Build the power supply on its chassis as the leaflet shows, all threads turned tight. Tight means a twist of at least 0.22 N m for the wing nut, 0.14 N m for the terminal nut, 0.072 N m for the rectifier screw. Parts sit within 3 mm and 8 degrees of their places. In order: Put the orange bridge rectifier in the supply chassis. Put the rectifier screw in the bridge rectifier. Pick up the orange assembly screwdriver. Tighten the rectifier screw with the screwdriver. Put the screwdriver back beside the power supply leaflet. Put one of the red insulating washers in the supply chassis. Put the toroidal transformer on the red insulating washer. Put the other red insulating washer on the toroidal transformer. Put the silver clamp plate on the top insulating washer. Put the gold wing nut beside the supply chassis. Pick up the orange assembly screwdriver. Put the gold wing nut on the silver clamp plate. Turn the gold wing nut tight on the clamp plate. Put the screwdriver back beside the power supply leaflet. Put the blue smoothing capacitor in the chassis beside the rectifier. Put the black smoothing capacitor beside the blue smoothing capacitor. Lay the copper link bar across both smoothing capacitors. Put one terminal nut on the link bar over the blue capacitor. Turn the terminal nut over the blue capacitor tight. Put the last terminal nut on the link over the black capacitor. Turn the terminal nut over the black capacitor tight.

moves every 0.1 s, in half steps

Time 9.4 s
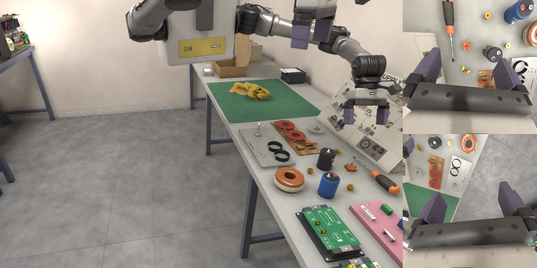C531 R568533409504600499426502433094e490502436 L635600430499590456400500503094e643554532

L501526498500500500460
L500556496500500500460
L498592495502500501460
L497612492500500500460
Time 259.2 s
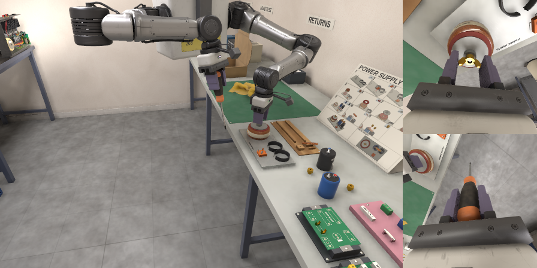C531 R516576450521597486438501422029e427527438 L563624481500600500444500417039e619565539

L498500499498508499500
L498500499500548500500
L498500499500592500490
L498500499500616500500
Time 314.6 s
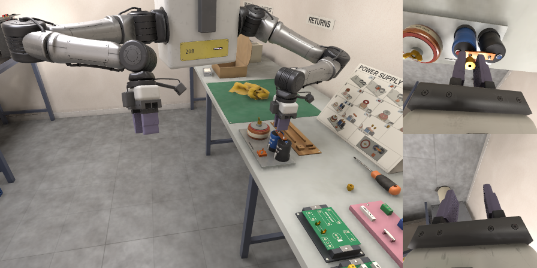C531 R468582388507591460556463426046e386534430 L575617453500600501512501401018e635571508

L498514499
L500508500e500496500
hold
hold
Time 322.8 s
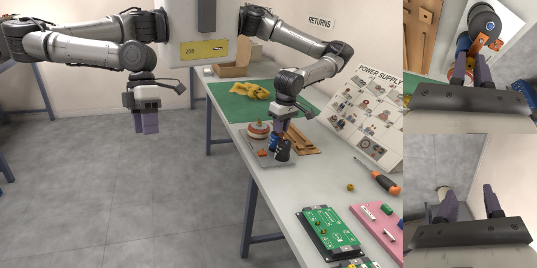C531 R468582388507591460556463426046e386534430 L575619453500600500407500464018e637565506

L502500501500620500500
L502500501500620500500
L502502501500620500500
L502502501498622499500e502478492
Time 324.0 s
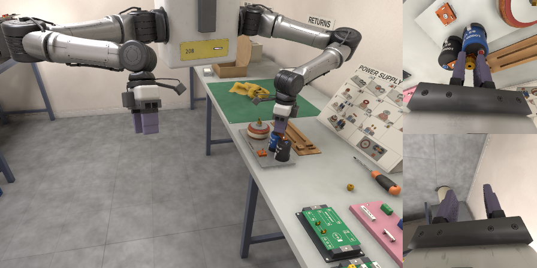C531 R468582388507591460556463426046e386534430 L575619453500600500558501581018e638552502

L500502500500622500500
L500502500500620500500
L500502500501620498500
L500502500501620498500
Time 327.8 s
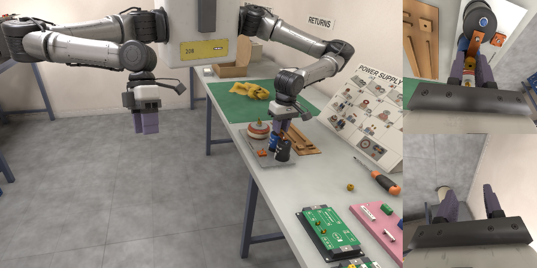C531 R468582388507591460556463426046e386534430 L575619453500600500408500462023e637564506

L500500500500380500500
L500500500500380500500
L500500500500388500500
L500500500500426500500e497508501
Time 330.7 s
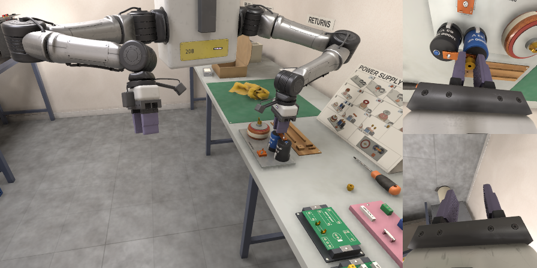C531 R468582388507591460556463426046e386534430 L575619453500600500497500600018e638554502

L500502500498620499500
L500502500500620500500
L500502500501622498500e497478488
L502502501501622498500
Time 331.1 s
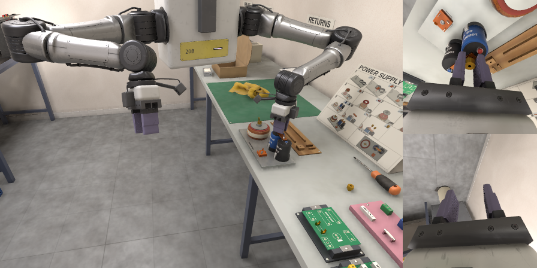C531 R468582388507591460556463426046e386534430 L575619453500600499573501568018e638551501

L502500501500622500500
L500500500500622500500
L500500500500622500500e496480489
L500500500501622498500
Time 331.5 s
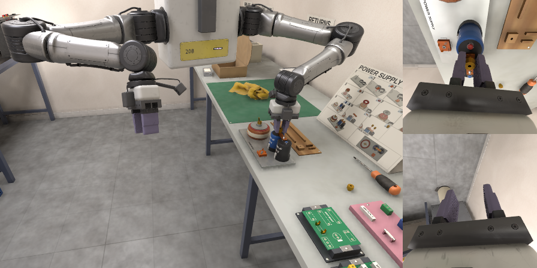C531 R468582388507591460556463426046e386534430 L575619453499600500599501488018e638547500

L500500500500614500500
L500500500500574500500
hold
hold
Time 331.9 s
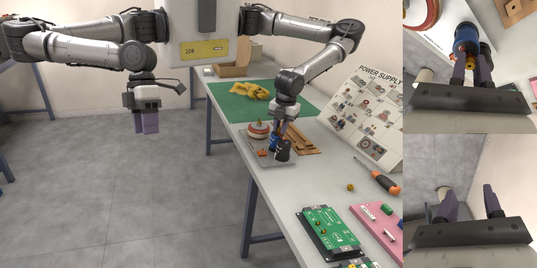C531 R468582388507591460556463426046e386534430 L575619453499600500579501439018e637545498

L500500500500500500500
hold
L500500500500500500510
L500500500500500500505
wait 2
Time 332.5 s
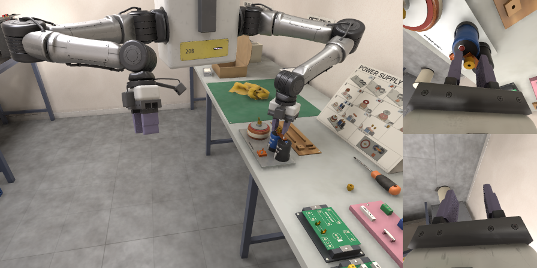C531 R468582388507591460556463426046e386534430 L575619453499600500579501438028e637545498

hold
hold
L500500500500492500500
L500500500500452500500e500500500
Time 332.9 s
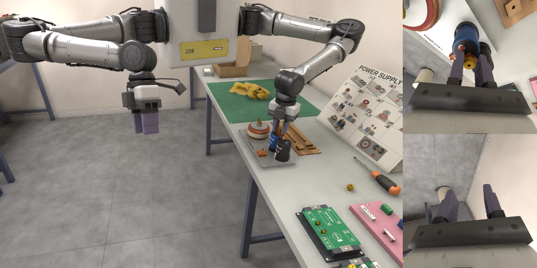C531 R468582388507591460556463426046e386534430 L575619453499600500580501440023e637545499

L500500500500408500500
L500500500500384500500
L500500500500378500500
L500502500500376500500
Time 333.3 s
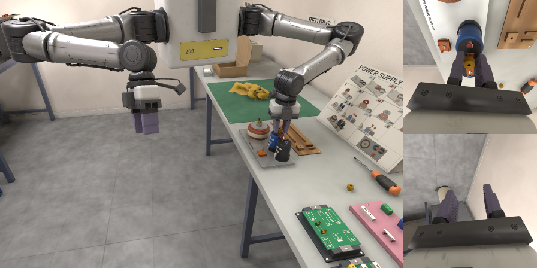C531 R468582388507591460556463426046e386534430 L575619453499600500600501509023e638548500

L500500500500376500500
L500500500500376500500e498516504
L500500500500378500500
L500500500500378500500
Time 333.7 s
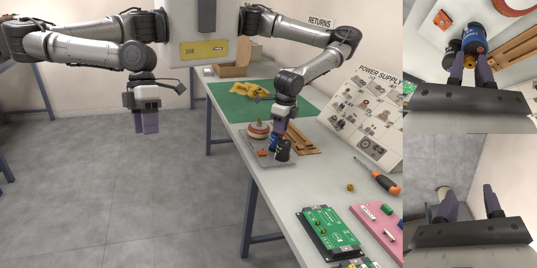C531 R468582388507591460556463426046e386534430 L575619453500600499557501582023e638552501

L500500500500376500500
L500500500500376500500e499518506
L500502500500378500500
L502500501500378500500
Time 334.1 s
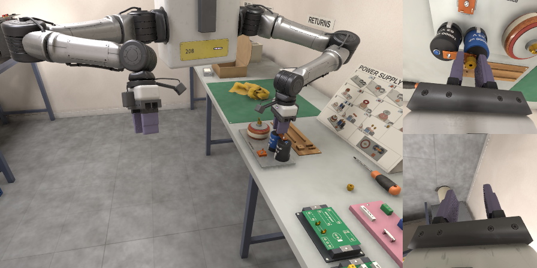C531 R468582388507591460556463426046e386534430 L575619453500600500474501597023e638556503

L502500501500378500500
L500500500500378500500e499516506
L498500499500378500500
L500500500500376500500
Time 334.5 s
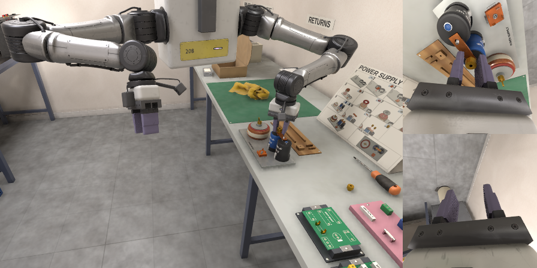C531 R468582388507591460556463426046e386534430 L575619453500600500410500543023e637560504

L500500500500376500500
L500502500500376500500
L500500500500378500500e497520507
L500500500500378500500
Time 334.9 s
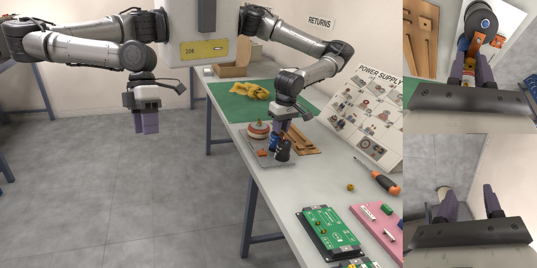C531 R468582388507591460556463426046e386534430 L575619453500600500409500458023e637565506

L500500500500378500500
L500500500500378500500e495520506
L500500500500386500500
L500500500500424500500
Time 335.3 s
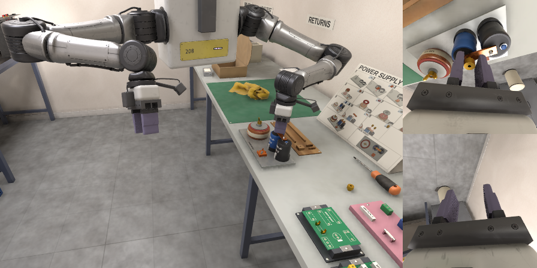C531 R468582388507591460556463426046e386534430 L576619453500600500472500404023e636569508

hold
hold
hold
L500500500500500500477
hold
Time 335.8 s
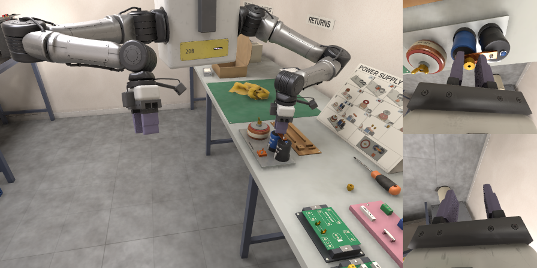C531 R468582388507591460556463426046e386534430 L575619453499600500485500401023e636570508

hold
hold
L500500500500508500500
L500500500500548500500
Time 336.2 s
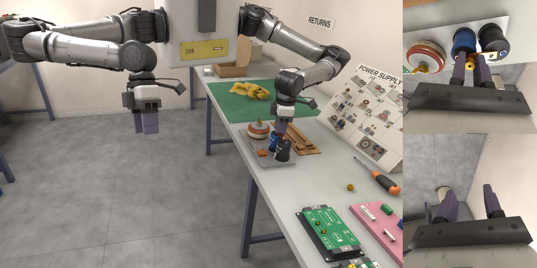C531 R468582388507591460556463426046e386534430 L575619453499600500483500401018e636570508

L500500500500592500500
L500500500500618500500e505474489
L500500500501622498500
L500500500501624498500
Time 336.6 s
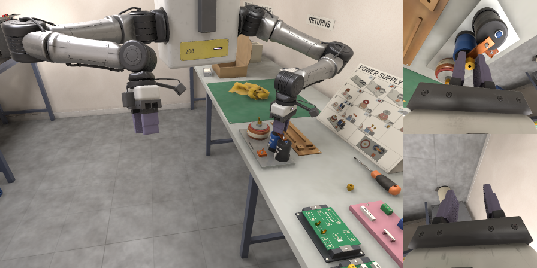C531 R468582388507591460556463426046e386534430 L575619453500600500421500438018e637566506

L502500501500622500500
L502500501500622500500e504472491
L502500501500622500500
L502500501498622499500
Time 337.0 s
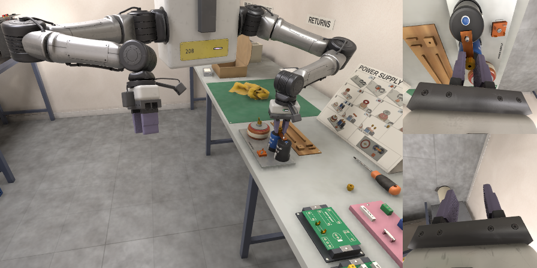C531 R468582388507591460556463426046e386534430 L575619453500600500402500520018e637561505

L502500501498622499500
L502500501499624497500
L503500499501624498500
L503500499500622500500e501474489
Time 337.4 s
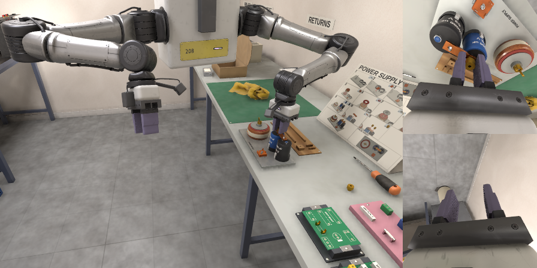C531 R468582388507591460556463426046e386534430 L575619453500600500453500588018e638557503

L503500499500622500500
L502500501498624499500
L500502500498624499500
L500502500500622500500
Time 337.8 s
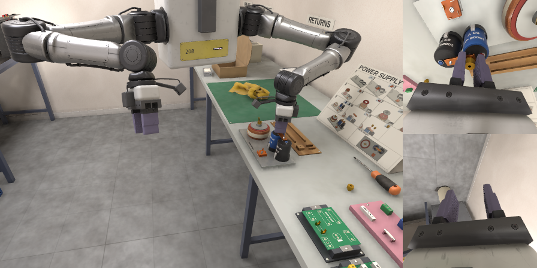C531 R468582388507591460556463426046e386534430 L575619453500600499537501593018e638553502

L500502500501622498500e499476488
L500500500501622498500
L500500500500624500500
L500500500500622500500
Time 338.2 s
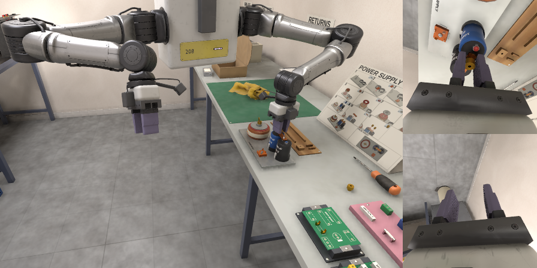C531 R468582388507591460556463426046e386535430 L575619453499600499595501533018e638549500

L502500501500624500500e496476489
L500500500501624498500
L500500500501616498500
L500500500498574499500
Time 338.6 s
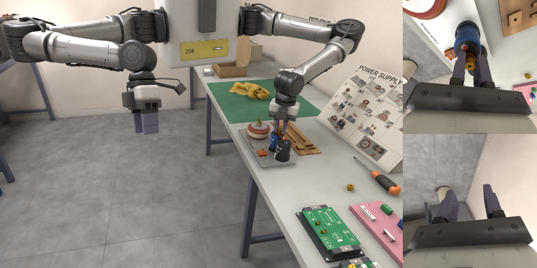C531 R468582388507591460556463426046e386534430 L575619453500600500586500450018e637545498

hold
L503500499500504500500
L501500498
hold
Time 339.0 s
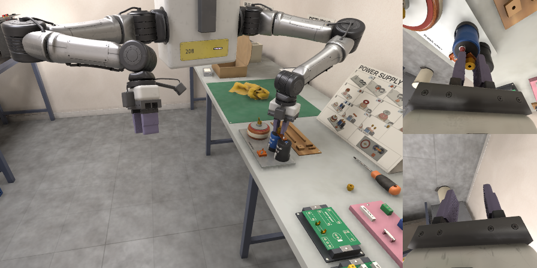C531 R468582388507591460556463426046e386534430 L575619453499600500579501439018e637544498

L500500500500500500510
L500500500500500500505
hold
hold
hold
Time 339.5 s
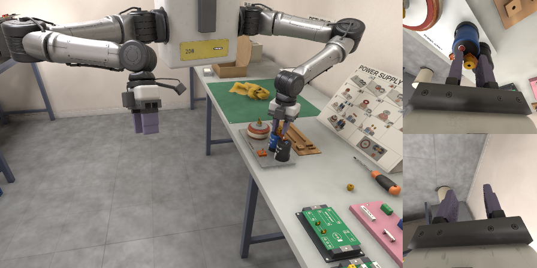C531 R468582388507591460556463426046e386534430 L575619453499600500579501439026e637544498

hold
L500500500500492500500
L500500500500452500500
L500500500500406500500
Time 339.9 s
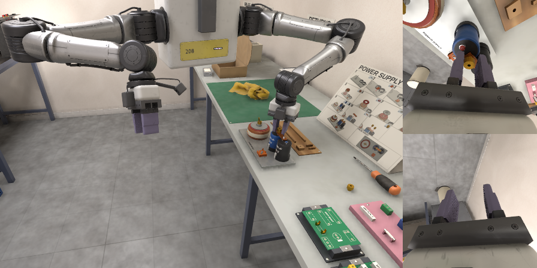C531 R468582388507591460556463426046e386534430 L575619453499600500586501450023e637545499

L500500500500380500500
L500500500500374500500e503516508
L500500500500374500500
L500500500500376500500
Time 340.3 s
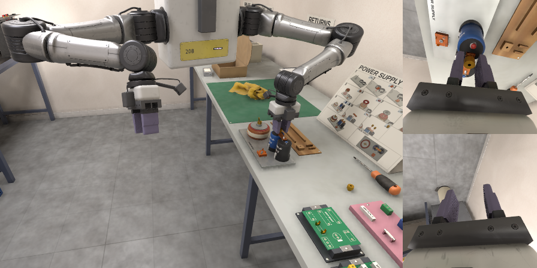C531 R468582388507591460556463426046e386534430 L575619453500600499594501533023e638549500

L500500500500374500500
L500500500500376500500e501516507
L500500500500374500500
L500500500500374500500
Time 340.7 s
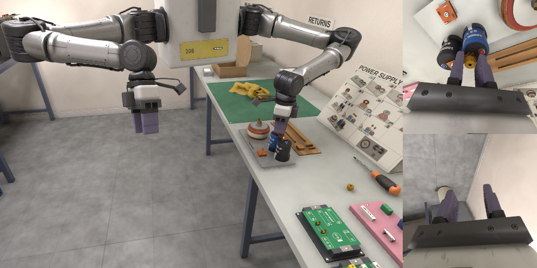C531 R468582388507591460556463426046e386534430 L575619453500600499533501594023e638553502

L500502500500374500500
L500502500500376500500e499518506
L500500500500376500500
L500498500500374500500
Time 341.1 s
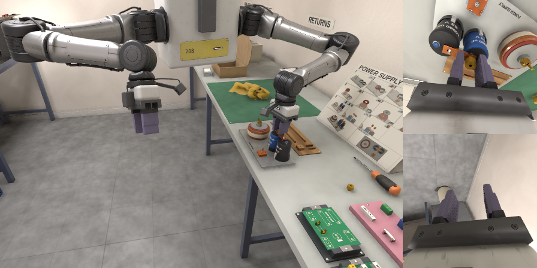C531 R468582388507591460556463426046e386534430 L575619453500600500448501586023e638557503

L500500500500374500500
L500502500500376500500e500520509
L500502500500374500500
L500500500500374500500
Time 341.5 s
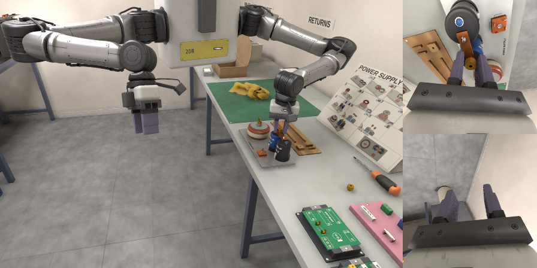C531 R468582388507591460556463426046e386534430 L575619453500600500401500514023e637562505

L500500500500374500500
L500500500500374500500e497518507
L500500500500374500500
L500500500500374500500
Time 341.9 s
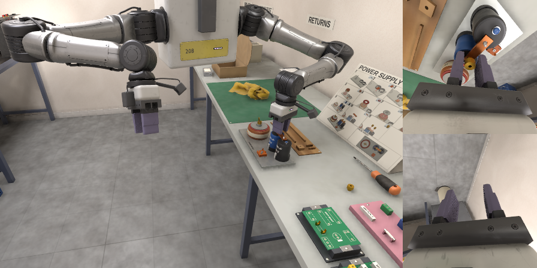C531 R468582388508591460556463426046e386534430 L575619453500600500427500431023e637566507

L499502502500376500500
L500500500500384500500e495520506
L500500500500424500500
L500500500500468500500
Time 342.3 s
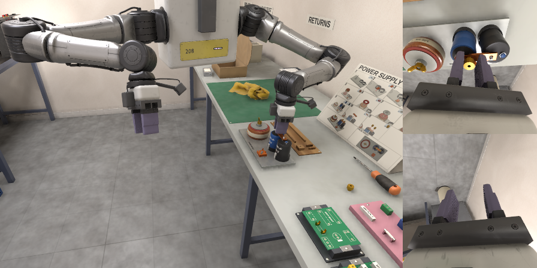C531 R468582388507591460556463426046e386534430 L575619453500600500494500400023e636571508

L500500500
hold
L500500500500502500477
L500500500
hold
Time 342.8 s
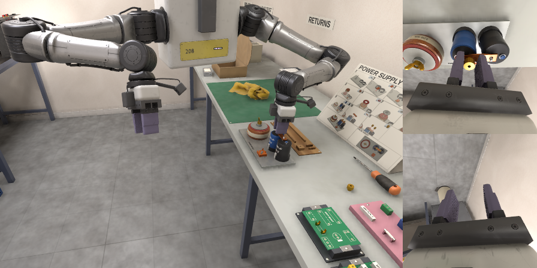C531 R468582388507591460556463426046e386534430 L575619453500600500497500400023e636571508

hold
hold
hold
L500500500500508500500
L500500500500548500500
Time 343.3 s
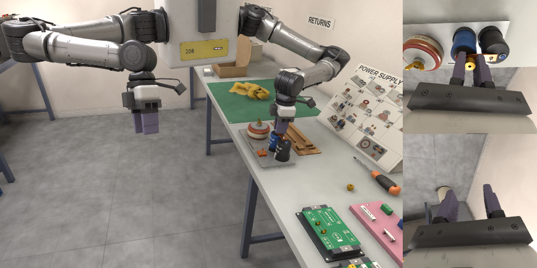C531 R468582388507591460556463426046e386534430 L575619453499600500495500400018e636571508

L500500500500594500500
L500500500500620500500
L500500500501626498500e506472487
L500500500501626498500
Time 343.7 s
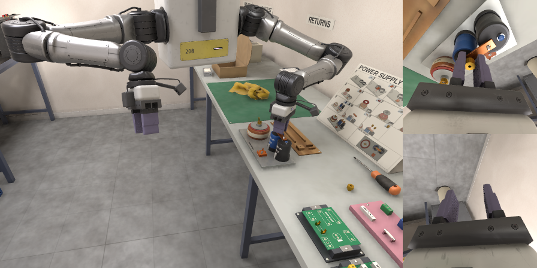C531 R468582388507591460556463426046e386534430 L575619453500600500428500431018e637567507

L502500501500626500500
L502500501500624500500
L502500501500624500500e502474490
L502500501501626498500
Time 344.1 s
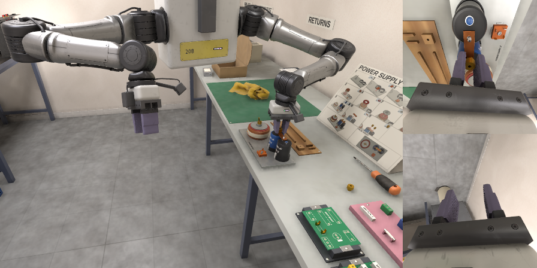C531 R468582388507591460556463426046e386534430 L575619453500600500401500512018e637562505

L502500501499626497500
L502500501498626499500
L503500499500626500500e503476493
L503500499501624498500
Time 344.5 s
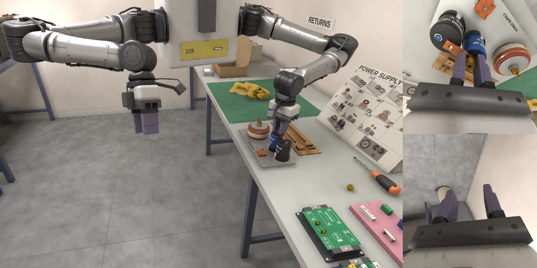C531 R468582388507591460556463426046e386534430 L575619453499600500447500585018e638558504

L503500499499626497500
L502500501498626499500
L503500499500626500500e502474492
L503500499500626500500
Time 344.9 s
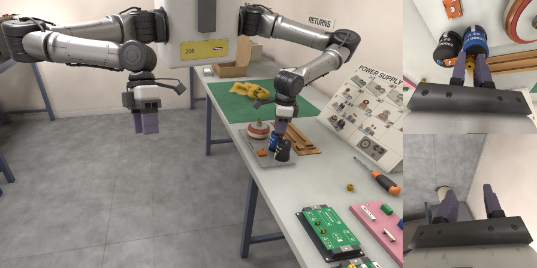C531 R468582388507591460556463426046e386534430 L575619453500600500533501595018e638553502

L501500498500626500500
L501500498498626499500
L501500498499626497500e497476488
L501500498501626498500
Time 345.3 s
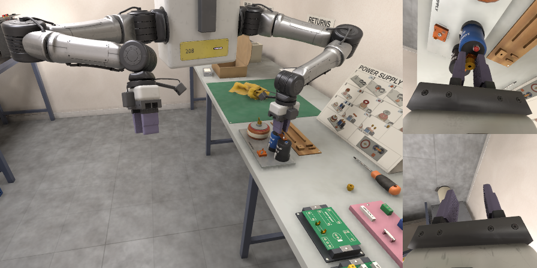C531 R468582388507591460556463426046e386534430 L576619453499600499594501535018e638549501

L498500499501626498500
L499500502500626500500
L501500503500618500500
L502500501501578498500
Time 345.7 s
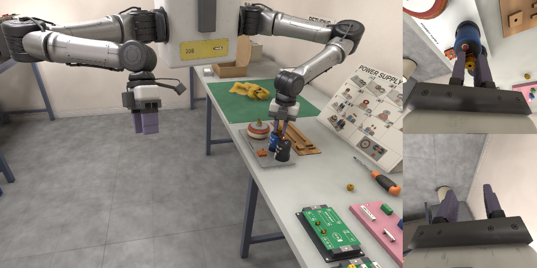C531 R468582388507591460556463426046e386534430 L575620453499600500587501450018e638545499

hold
L501500498500506500500
hold
hold
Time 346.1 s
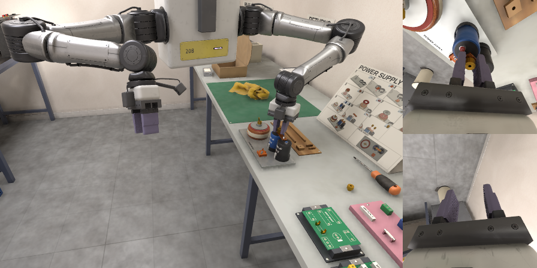C531 R468582388507591460556463426046e386534430 L575620453499600500579501439018e637545498

L501500498498500499510
L501500498498500499504
hold
hold
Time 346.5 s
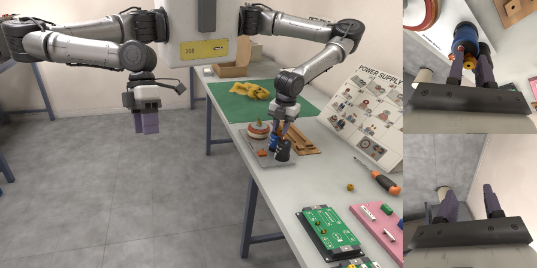C531 R468582388507591460556463426046e386534430 L575620453500600500579500439022e637545498

hold
hold
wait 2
L503474499500490500510e502480501
L509450491500474500500
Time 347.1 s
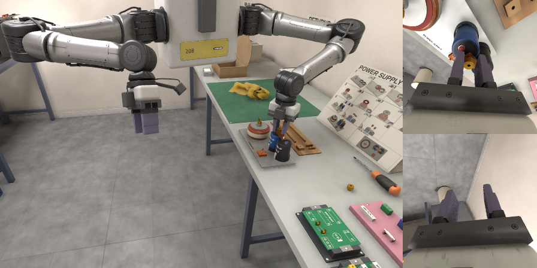C531 R468582388507591460556463426046e386534430 L575618453500600500581500441022e637544498

L527442471500442500500
L543452452502412501500
L551466442502394501500
L552478441500390500500e499490497
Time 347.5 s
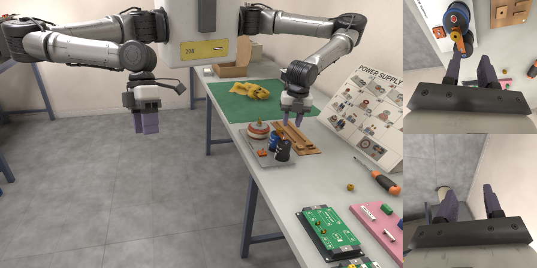C531 R468582388507591460556463426046e386534430 L583608444499600500600501492032e639539500

L550490446500388500500
L546494449500388500500
L543496452500388500500
L542496453501390498500
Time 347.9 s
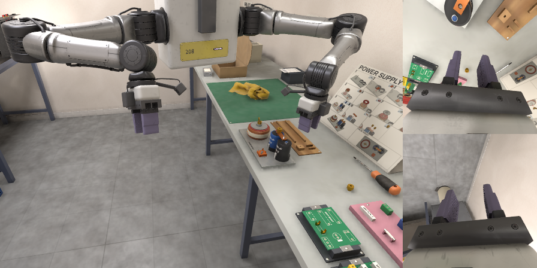C531 R468582388507591460556463426046e386535430 L593606434499600500575501566032e638539499

L541498455501390498500e492498485
L541500455500388500500
L541500455498388499500
L540502457500388500500
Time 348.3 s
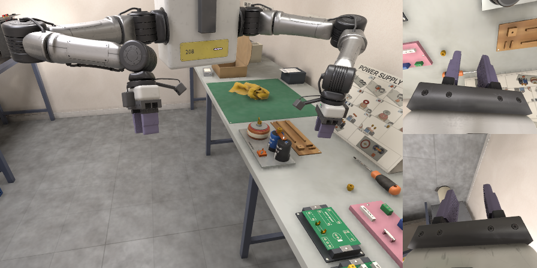C531 R468582388507591460556463426046e386535430 L601606424500600500506500600032e636540496

L537504458500388500500
L537508458500388500500
L538512456499388497500e481504474
L540514457499390497500
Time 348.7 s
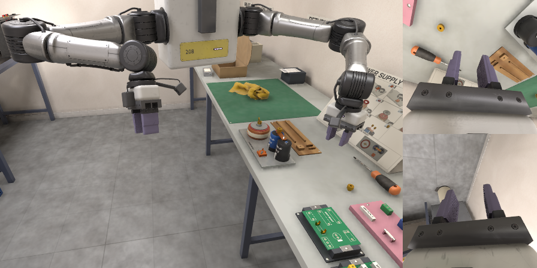C531 R468582388507591460556463426046e386534430 L609607415500600500433500574032e633542491

L538520456500390500500
L540528457500388500500
L537536458500388500500
L534544461498390499500
